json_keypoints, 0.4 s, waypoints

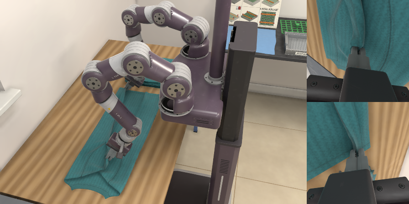R 447 -255 40, 58 -11 -80, 81 3 59, 5. L 346 252 51, 54 12 -84, -84 4 -54, 4. Base. Camera -123 1018 1090, 24 -73 -65, -96 -28 -4
{"right": {"points": [376.9, -241.7, 136.2, 437.2, -255.7, 32.6, 457.0, -254.9, 46.9]}, "left": {"points": [281.3, 238.4, 151.2, 335.6, 252.7, 44.5, 355.6, 251.9, 57.1]}, "base": [0.0, 0.0, 0.000]}

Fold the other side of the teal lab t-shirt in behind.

{"right": {"points": [376.9, -242.2, 139.3, 426.8, -256.2, 28.7, 464.9, -254.7, 55.4]}, "left": {"points": [281.3, 239.3, 154.3, 324.8, 252.8, 41.0, 363.6, 251.0, 64.9]}, "base": [-0.2, 0.0, 0.000]}
